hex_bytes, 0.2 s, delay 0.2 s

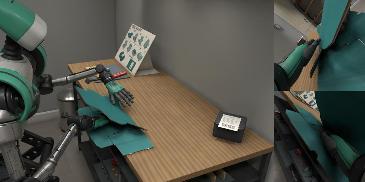R -163 718 1095, 15 94 32, 51 -35 79, 30, tips 55 104 74, 27 143 97, 5 154 101, -17 145 97, -40 124 84. L -87 669 1257, 28 94 -18, -52 30 80, 33, tips 58 -101 78, 27 -143 97, 4 -153 102, -18 -145 97, -40 -123 85. Base. Camera 1452, 0 42 91, 100 -1 0

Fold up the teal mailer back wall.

800800800800800800D8A8008008008008008008008008008008008008008008006CB7BF82A86B8857F38E181780A7FC800800800800800800800800800800800800800800800
